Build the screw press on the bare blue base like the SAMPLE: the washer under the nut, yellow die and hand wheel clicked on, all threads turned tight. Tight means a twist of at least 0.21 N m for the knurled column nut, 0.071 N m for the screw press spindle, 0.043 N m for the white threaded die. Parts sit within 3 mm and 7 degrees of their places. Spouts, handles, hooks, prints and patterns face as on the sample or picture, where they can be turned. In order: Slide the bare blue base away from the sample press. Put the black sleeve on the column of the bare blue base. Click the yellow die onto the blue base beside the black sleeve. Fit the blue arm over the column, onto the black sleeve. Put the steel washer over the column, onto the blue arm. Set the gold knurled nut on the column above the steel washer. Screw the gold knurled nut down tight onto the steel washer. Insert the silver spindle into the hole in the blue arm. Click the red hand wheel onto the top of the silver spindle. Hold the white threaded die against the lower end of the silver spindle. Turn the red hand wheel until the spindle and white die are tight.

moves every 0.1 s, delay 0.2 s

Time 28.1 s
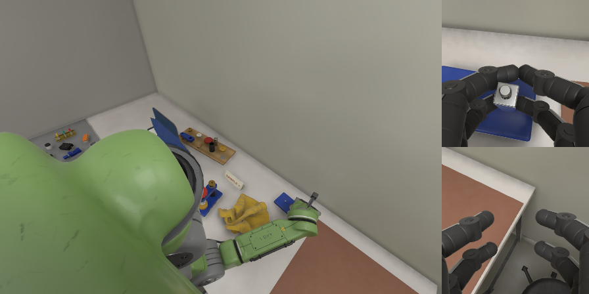C545 R657633219520571567596500472040t518472646i518528647m482528647r482472647e574615190 L590683333546571553576500435003t518512643i518493643m482479648r482508644e489650276 E551545

Lt500479490i500527483m500540478r500472483
Lt500469481i500540469m500551463r500460469
Lt500478485i500530477m500550465r500461471
Lt500485491i500521486m500542474r500468479
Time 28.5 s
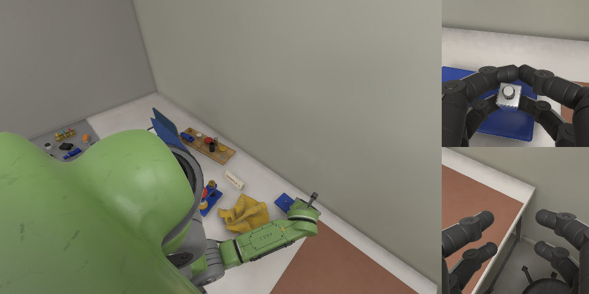C545 R657633219520571567596500472040t518472646i518528647m482528647r482472647e574615190 L590683333546571553576500435000t518507641i518497639m482482647r482509644e489649276 E551545

Lt500492495i500513493m500534482r500475486
Lt500498499i500504499m500526489r500484493
Lt500505502i500495503m500516494r500493498
Lt500509504i500488506m500508498r500500501
Lt500508503i500489505m500509497
Lt500496498i500504498m500521491r500487494
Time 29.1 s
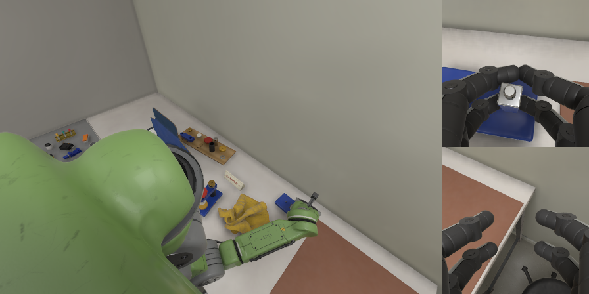C545 R657633219520571567596500472040t518472646i518528647m482528647r482472647e574615190 L590683333546571553576500434000t518510642i518495641m482482648r482510645e489649276 E551545

Lt500479489i500527483m500538478r500469481
Lt500469481i500540469m500549464r500458467
Lt500478486i500530477m500548466r500459469
Lt500485492i500521486m500541475r500466478
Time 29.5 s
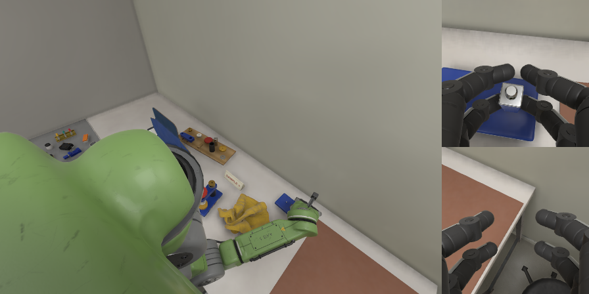C545 R657633219520571567596500472040t518472646i518528647m482528647r482472647e573615190 L590683333546571553576500434000t518507641i518497640m482483647r482510645e489650276 E551545

Lt500492496i500513493m500533483r500474486
Lt500499499i500505498m500524489r500482492
Lt500505502i500495503m500514495r500491497
L499499500t500510504i500488506m500507498r500498500
Lt500508503i500489505
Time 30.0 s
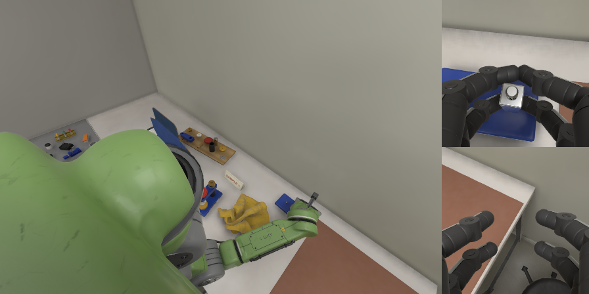C545 R657633219520571567596500472040t518472646i518528647m482528647r482472647e573615190 L590683333546571553576500434000t518509642i518496641m482484647r482511645e489650276 E551545

Lt500496499i500505498m500519492r500486494
Lt500479489i500528483m500536479r500468481
Lt500469481i500540469m500548465r500456467
Lt500478486i500530477m500547467r500458469
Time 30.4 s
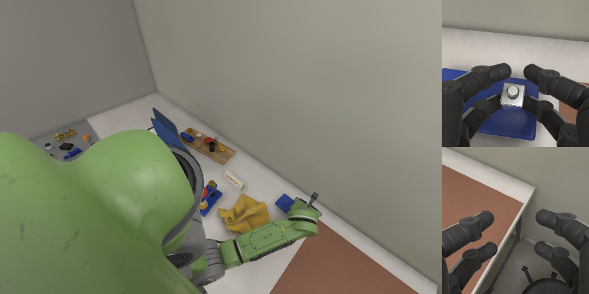C545 R657633219520571567596500472040t518472646i518528647m482528647r482472647e574615190 L590683333546571553576500435000t518508642i518496641m482484647r482512646e489649276 E551545

Lt500485491i500521486m500540475r500465478
Lt500492495i500513493m500532483r500473485
Lt500498499i500504498m500523489r500481491
R498499500 Lt500505502i500495503m500514495r500490497
Lt500509503i500488505m500506498r500498499
Lt500508503r500497499
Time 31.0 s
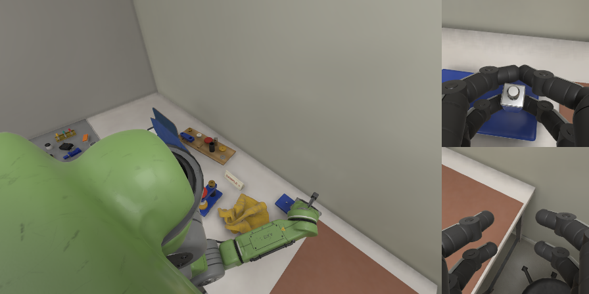C545 R657633219520571568596500472040t518472646i518528647m482528647r482472647e573615190 L590683333546571553576500435000t518509642i518496641m482484647r482512646e489649276 E551545

Lt500493497i500510495m500524489r500479490
Lt500476488i500531480m500540475r500463477
Lt500470482i500539471m500547466r500456468
Lt500480487i500527480m500544469r500459471
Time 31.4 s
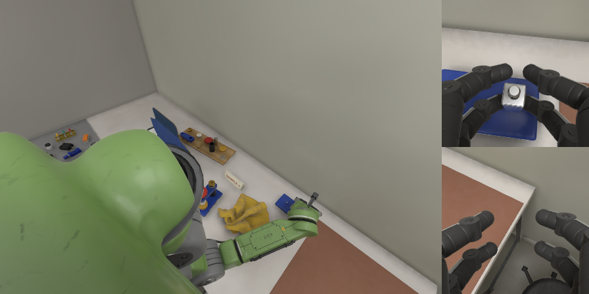C545 R657633219520571567596500472040t518472646i518528647m482528647r482472647e573615190 L590683333546571553576500435000t518508641i518497640m482485647r482512646e489649276 E551545

Lt500487492i500518488m500537477r500466479
Lt500494496i500510494m500529485r500474486
Lt500501500i500501500m500520491r500483493
Lt500507502i500492504m500510496r500493497
Lt500509504i500488506m500505498r500497499
Lt500507503m500506498
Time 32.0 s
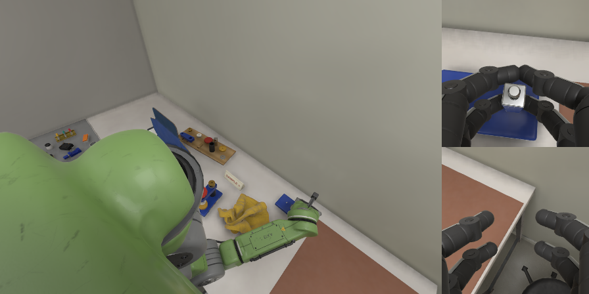C545 R657633219520571568596500472040t518472646i518528647m482528647r482472647e573615190 L590683333546571553576500435000t518510642i518496641m482485647r482513646e489650276 E551545

Lt500491496i500511494m500523489r500479490
Lt500475487i500532479m500539476r500463477
Lt500470482i500539470m500547466r500455467
Lt500480488i500527480m500543470r500459471
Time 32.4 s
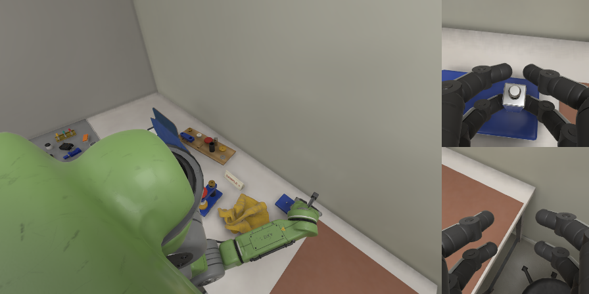C545 R657633219520571567596500472040t518472646i518528647m482528647r482472647e573615190 L590683333546571553576500435000t518508641i518497640m482485646r482512645e489649276 E551545

Lt500487493i500519488m500536478r500466480
Lt500494497i500511495m500528486r500474487
Lt500501500i500502500m500519492r500483493
Lt500507503i500493504m500510497r500492498
Lt500509503i500488505m500505498r500497499
Lt500505502i500493503m500510496r500492497
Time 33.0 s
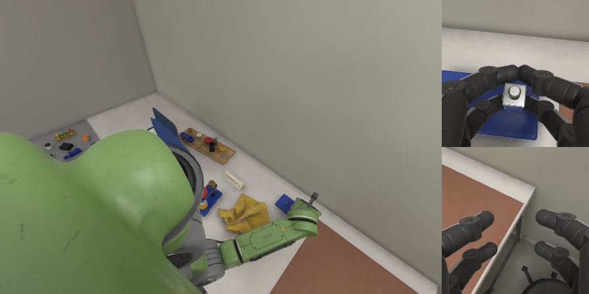C545 R657633219520571568596500472040t518472646i518528647m482528647r482472647e573615190 L590683333546571553576500435000t518510642i518496642m482485647r482513646e489650276 E551545

Lt500488494i500516490m500528485r500473486
Lt500473485i500536475m500543471r500459472
Lt500472483i500536472m500546466r500456467
Lt500482489i500524483m500541472r500461473
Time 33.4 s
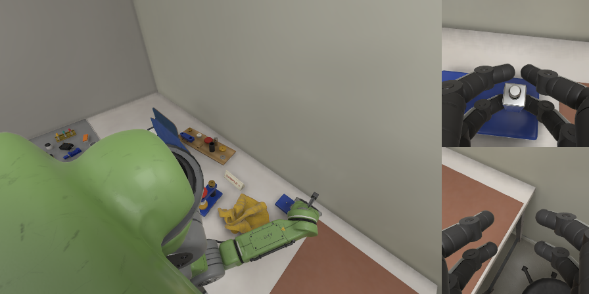C545 R657633219520571567596500472040t518472646i518528647m482528647r482472647e573615190 L590683333546571553576500435000t518508641i518497640m482485646r482512646e489649276 E551545

Lt500489494i500516491m500534481r500468482
Lt500495497i500508496m500525487r500476488
Lt500502500i500499501m500516493r500485494
Lt500509503i500489505m500506498r500495499
Lt500509503i500488505m500505498r500496499
Lt500503502i500495503m500510497r500492497
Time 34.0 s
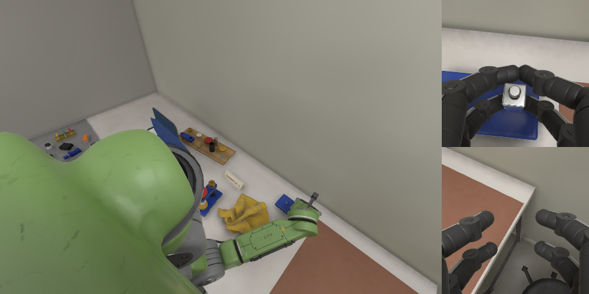C545 R657633219520571568596500472040t518472646i518528647m482528647r482472647e573615190 L590683333546571553576500435000t518511642i518495641m482485647r482513646e489650276 E551545

Lt500485494i500519490m500529486r500473486
Lt500472485i500537475m500543472r500459472
Lt500472483i500536472m500546466r500456467
Lt500482489i500525482m500541472r500460473
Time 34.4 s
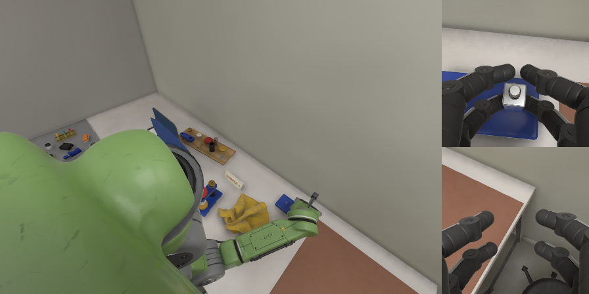C545 R657633219520571567596500472040t518472646i518528647m482528647r482472647e573615190 L590683333546571553576500435000t518507641i518497640m482486646r482513646e489649276 E551545

Lt500488494i500517490m500534481r500468482
Lt500495497i500508496m500525488r500476488
Lt500502500i500499501m500516493r500485494
Lt500508503i500490505m500506498r500495499
Lt500509503i500489505m500505498r500496499
Lt500503502i500496502m500510497r500492497
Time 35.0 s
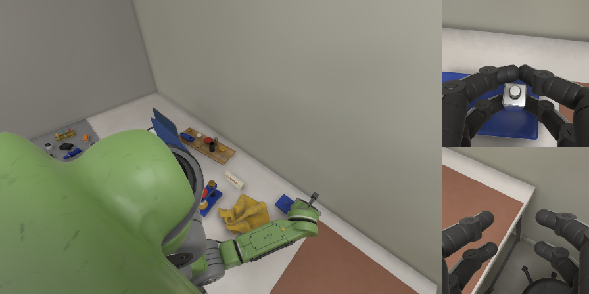C545 R657633219520571568596500472040t518472646i518528647m482528647r482472647e573615190 L590683333546571553576500435000t518510642i518495642m482485647r482513646e489650276 E551545

Lt500485494i500519489m500528486r500473486
Lt500472484i500537474m500543471r500459471
Lt500472483i500536473m500546466r500455467
Lt500481488i500525482m500541472r500460473
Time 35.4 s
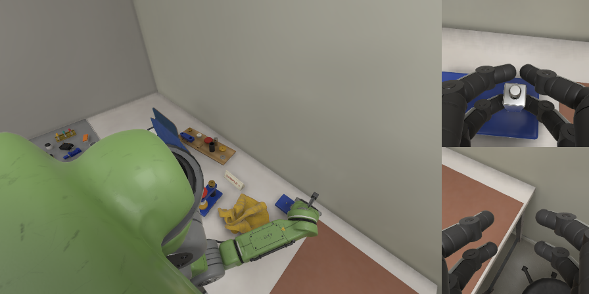C545 R657633219520571567596500472040t518472646i518528647m482528647r482472647e573615190 L590683333546571553576500435000t518507642i518497640m482486646r482513646e489649276 E551545

Lt500488493i500517490m500534481r500468482
Lt500492495i500511494m500528485r500473486
Lt500499498i500503498m500521490r500481491
Lt500513502i500485504m500503497r500499497
Lt500524504i500471506m500489500r500513500
Li500472506m500486500r500515501
Li500482504m500485501r500515502
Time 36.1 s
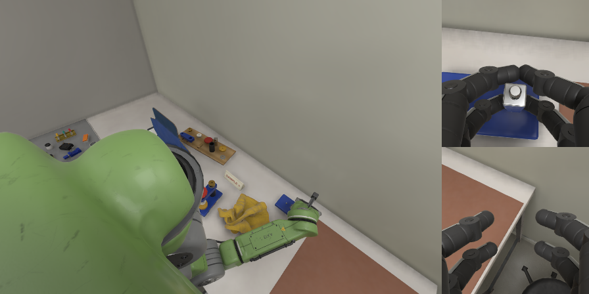C545 R657633219520571567596500472040t518472646i518528647m482528647r482472647e573615190 L590683333546571553576500435007t518514643i518492642m482485646r482514645e489649276 E551545

Lt500503501i500494501m500493501r500507501
Lt500499500
Lt500498501i500501500m500501500
hold
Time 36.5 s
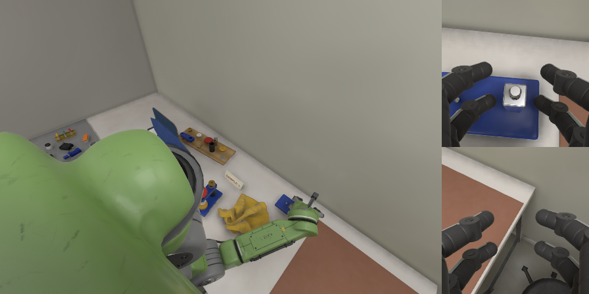C545 R657633219520571568596500472040t518472646i518528647m482528647r482472647e573615190 L590683333546571553576500435046t518531646i518469647m482471647r482529647e489650276 E551545

Li500501500
Lt500499500i500501500
Li500501500
L497493498t500499500
L494485495t500499500i500501500
L492478492t500499500i500501500
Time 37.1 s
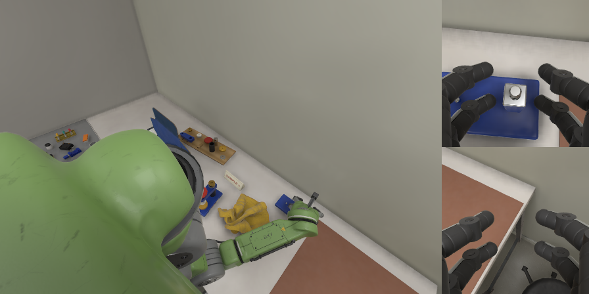C545 R657633219520571567596500472040t518472646i518528647m482528647r482472647e573615190 L590682333546571553576500435043t518529647i518471647m482472647r482528647e489649276 E551545

L491473492t500502500i500498500m500497500r500502500
L487467496500499500500t500505500i500496500m500495500r500505500
L481465501500498500500m500495500
L472476515501495500500
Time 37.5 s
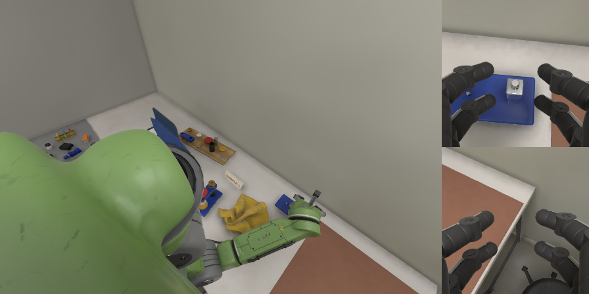C545 R657633219520571568596500472040t518472646i518528647m482528647r482472647e573615190 L586671330546571553576500435045t518531647i518470647m482470647r482530647e487648275 E551545

L465491531501492500500
L462500539501491499500
L462502540501491499500
L462502540502491499500
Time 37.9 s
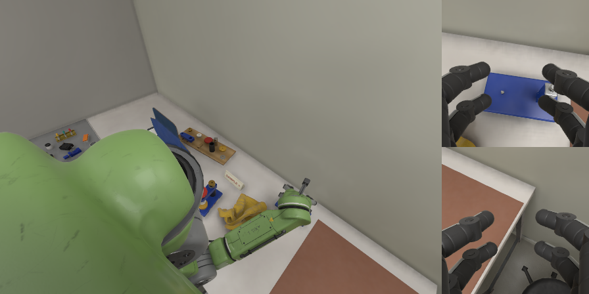C545 R657633219520571568596500472040t518472646i518528647m482528647r482472647e574615191 L573665341541570558582500442050t518533647i518467647m482467647r482533647e481648274 E551545

L462501540502491499500
L462502539502491500500
L462502539502491500500
L463502539502491500500
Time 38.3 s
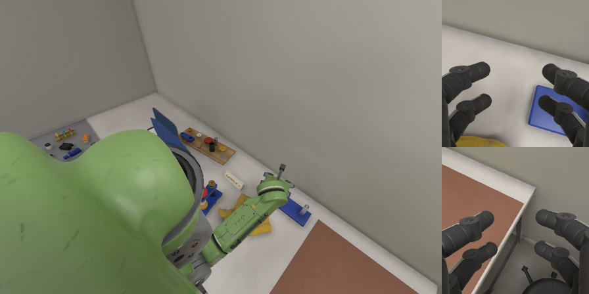C545 R657633219520571568596500472040t518472646i518528647m482528647r482472647e574615190 L557666358534569564588500453050t518533647i518467647m482467647r482533647e478648272 E551545

L462502539502491500500
L462502539502491500500
L463502539501492500500
L463502540501492500500
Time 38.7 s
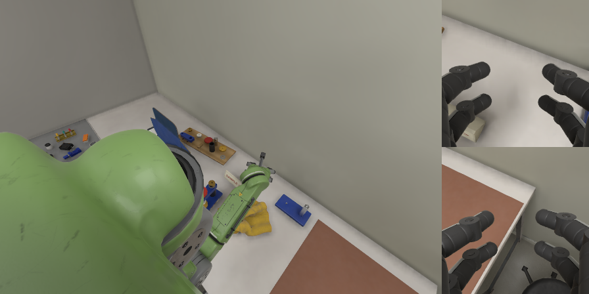C545 R657633219520571568596500472040t518472646i518528647m482528647r482472647e574615190 L541666374526567569593500464050t518533647i518467647m482467647r482533647e479648273 E551545

L463502540502491499500
L462502539502491500500
L462502539502491500500
L463501539502491500500
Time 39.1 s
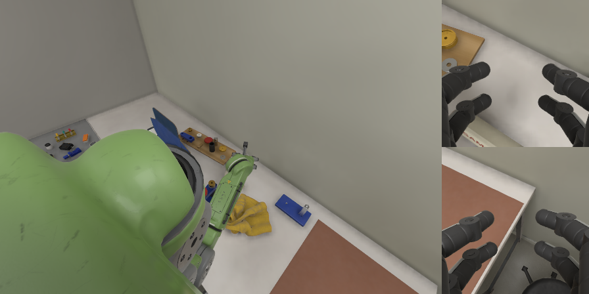C545 R657633219520571568596500472040t518472646i518528647m482528647r482472647e574615190 L525668391518566573597500476050t518533647i518467647m482467647r482533647e482648279 E551545

L463502539502491500500
L463502539502491500500
L463502539502491500500
L463501539502491500500
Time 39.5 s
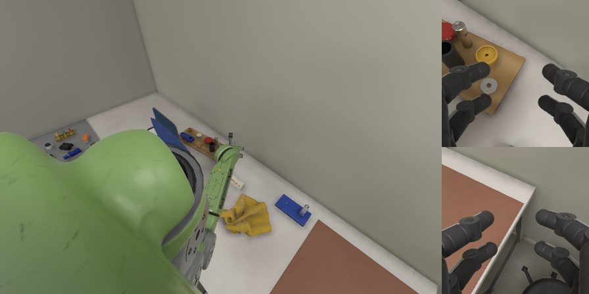C545 R657633219520571568596500472040t518472646i518528647m482528647r482472647e574615190 L509668408509564576599500488050t518533647i518467647m482467647r482533647e483647289 E551545

L464501539501491500500
L467501536501492500500
L470501532502493501500
L477501523501495501500
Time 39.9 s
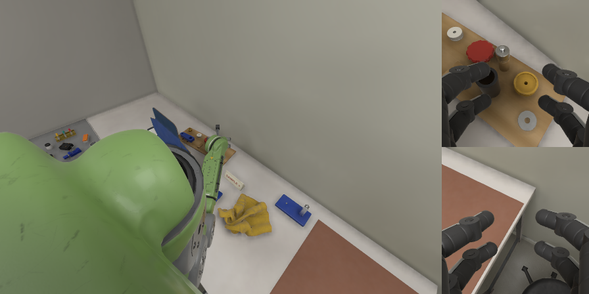C545 R657633219520571567596500472040t518472646i518528647m482528647r482472647e574615190 L493669424500563578600499501050t518533647i518467647m482467647r482533647e483644301 E551545

L485500515501496500500
L493499507
L498499502
hold
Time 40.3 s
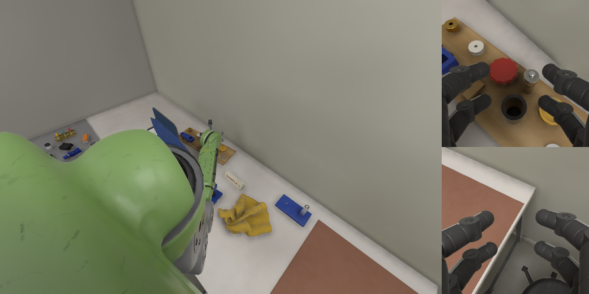C545 R657633219520571567596500472040t518472646i518528647m482528647r482472647e574615190 L486670432495562578600500507050t518533647i518467647m482467647r482533647e482642307 E551545

hold
hold
hold
L500507499
L500515498t500497500i500503500m500503500r500497500
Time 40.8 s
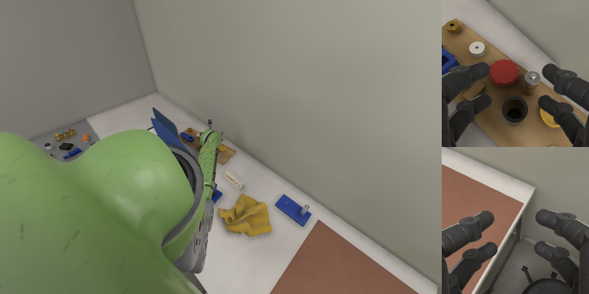C545 R657633219520571567596500472040t518472646i518528647m482528647r482472647e574615190 L486670432495562578600500507050t518533647i518467647m482467647r482533647e482642307 E551545

L500519498t500498500i500503500
L500518499t500494499i500509498m500508499r500492499
L499516499t500497500i500503500m500503500r500497500
L499512499t500496499i500505499m500505499r500495499
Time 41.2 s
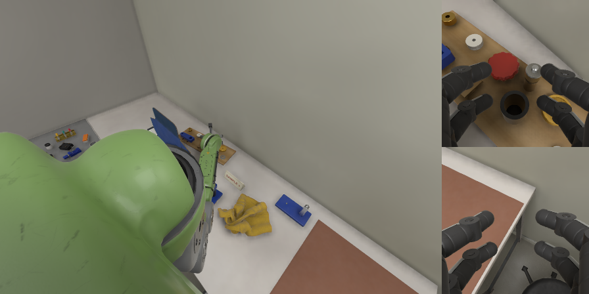C545 R657633219520571567596500472040t518472646i518528647m482528647r482472647e574615190 L486677432495562578600500507044t518531647i518471647m482470646r482530647e482643306 E551545

L499508499t500500501i500498500m500499500r500501500
Li500498500
Lm500498501
Lt500497500i500502501m500502501r500498501
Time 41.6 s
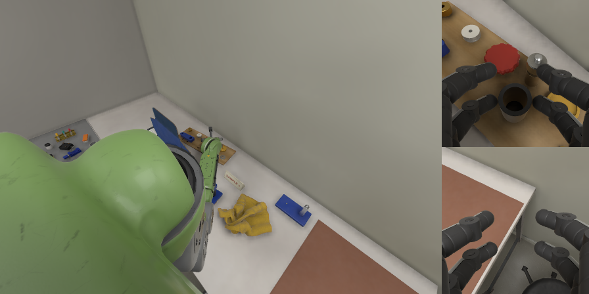C545 R657633219520571567596500472040t518472646i518528647m482528647r482472647e574615190 L486681432495562578600500507041t518529647i518472646m482472646r482528646e482644306 E551545

Lt500496499i500503500m500503500r500497500
Lt500493498i500509498m500509498r500491498
Lt500499500i500501500m500501500r500499500
Lt500497499i500504499m500505499r500496499
Lt500501501i500498501m500500501r500501501
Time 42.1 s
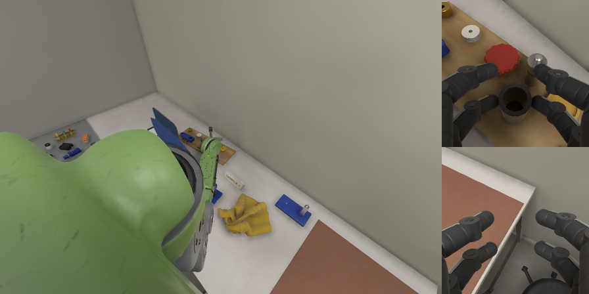C545 R657633219520571567596500472040t518472646i518528647m482528647r482472647e574615190 L486681432495562578600500507031t518523646i518477646m482476647r482525646e482644306 E551545

Lt500498501i500501501m500499501r500501501
Lt500499500i500503500m500504499r500496499
Lt500494498i500510497m500511497r500489497
Lt500499500i500501500m500502500r500497500
Lt500501501i500498501
Lm500501500
Lm500503500
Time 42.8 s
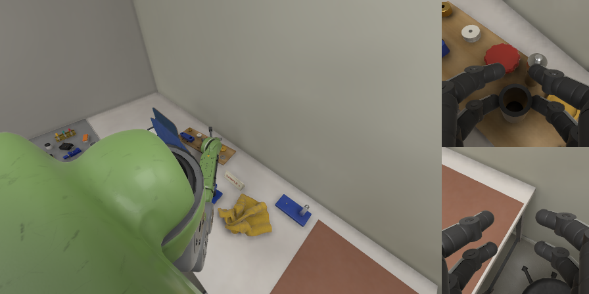C545 R657633219520571567596500472040t518472646i518528647m482528647r482472647e574615190 L486681432495562578600500507023t518520646i518482645m482476647r482524647e482644306 E551545

Lr500497500
Li500499500
L500498499
L500491498m500504499r500496499
L503482496500501500500
L514478487500504500500
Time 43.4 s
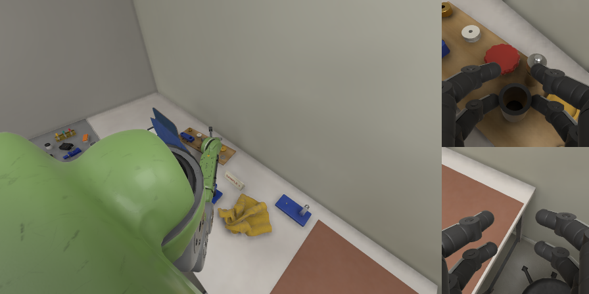C545 R657633219520571567596500472040t518472646i518528647m482528647r482472647e574615190 L487679432495562578600500507028t518522647i518478647m482476647r482524647e482644306 E551545

L526479476500508500500m500505498r500495499
L534484468500510500500
L538489465500512500500r500495498
L539492464500512500500
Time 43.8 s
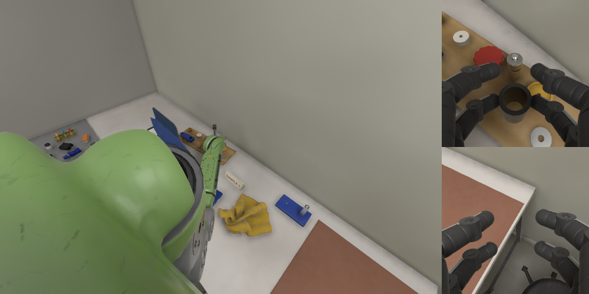C545 R657633219520571567596500472040t518472646i518528647m482528647r482472647e574615190 L496671423502562579600500497028t518522647i518478647m482477647r482524647e483645299 E551545

L539492464500512500500
L540492464500512499500m500505498r500494498
L540493464500512499500
L540493464500513500500m500506499
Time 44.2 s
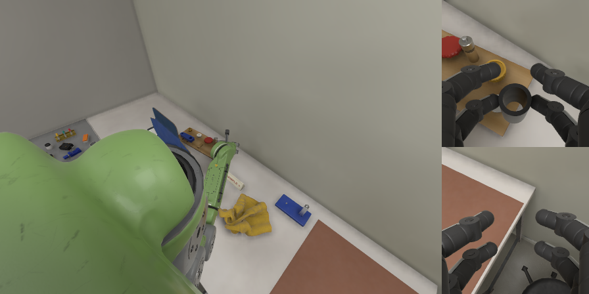C545 R657633219520571567596500472040t518472646i518528647m482528647r482472647e574615190 L514668408516562577598500480028t518522647i518478647m482477647r482523647e483647288 E551545

L539493464500513500500m500506499
L540492464499512499500m500507499
L540492464499512499500
L540492464500513500500r500494499
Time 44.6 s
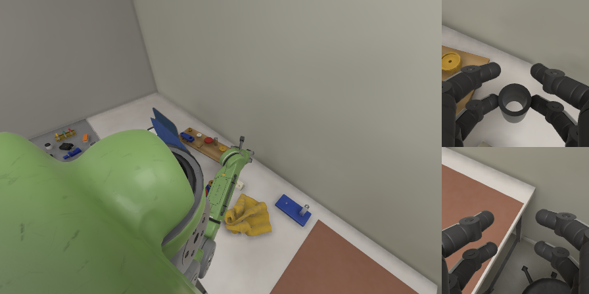C545 R657633219520571567596500472040t518472646i518528647m482528647r482472647e574615190 L531665393529562573593500463028t518522647i518478647m482476647r482523646e482647280 E551545

L540492464500513500500m500507498
L539493464499512499500
L539492465500512499500m500507498r500493498e500501496
L539492465500513500500m500507498e501502498
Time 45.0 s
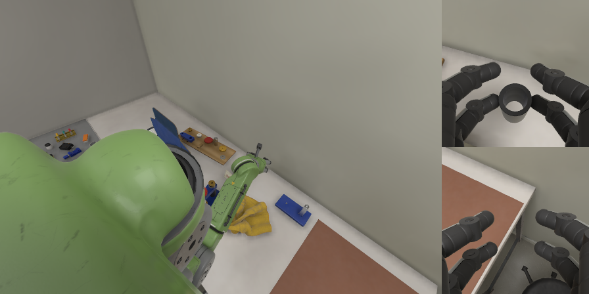C545 R657633219520571567596500472040t518472646i518528647m482528647r482472647e574615190 L549662378541562567585500447028t518522647i518478647m482477647r482523647e481646276 E551545

L540493464499513500500e503500500
L540492464499512499500m500508498r500492498e504499502
L539492465500512499500e505499503
L539492465500512499500e508499505
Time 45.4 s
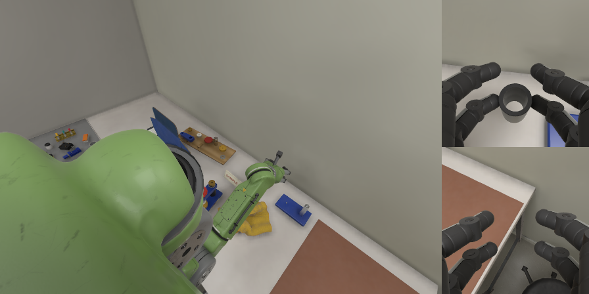C545 R657633219520571567596500472040t518472646i518528647m482528647r482472647e574615190 L567658362552562559575500433028t518522647i518478647m482477647r482523647e482646276 E551545

L539492465499512500500e510498506
L536493468499512500500e512498506
L531493472500510499500r500491498e511498505
L522495480500507499500e509498503
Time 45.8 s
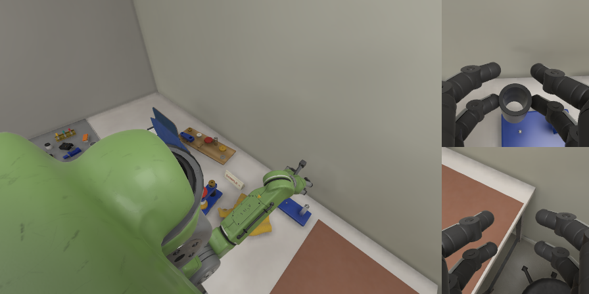C545 R657633219520571567596500472040t518472646i518528647m482528647r482472647e574615190 L584655348561562549562500422028t518522647i518478647m482477647r482523647e486646278 E551545

L514496486499505500500e506498503
L506497493m500509498e504499502
Le501500501
hold
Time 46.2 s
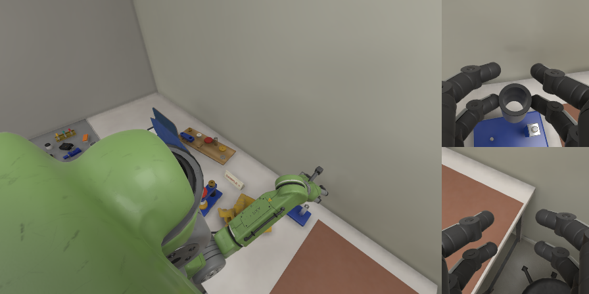C545 R657633219520571567596500472040t518472646i518528647m482528647r482472647e573615190 L591654341565562544556500417028t518522647i518478647m482477647r482523647e489645279 E551545

hold
Lr500491497
Lr500490497
hold
L498500501m500510497
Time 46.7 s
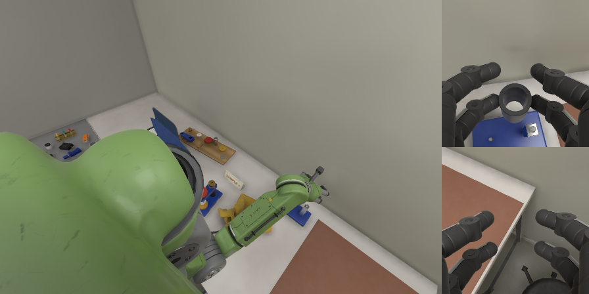C545 R657633219520571567596500472040t518472646i518528647m482528647r482472647e573615190 L591654341565562544556500417028t518522647i518478647m482477647r482523647e489645279 E551545

hold
hold
hold
L498499492
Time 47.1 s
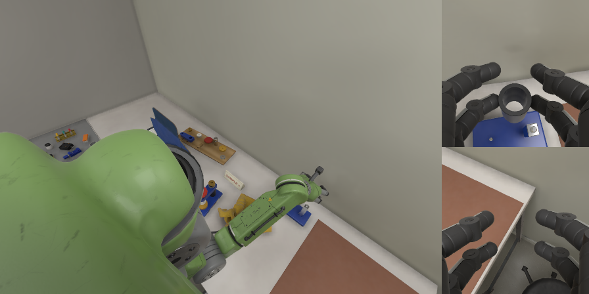C545 R657633219520571567596500472040t518472646i518528647m482528647r482472647e573615190 L591654341565562544556500417028t518522647i518478647m482477647r482523647e489645279 E551545

L497500485r500490497
L495501480
L495502480
L496504486m500511497
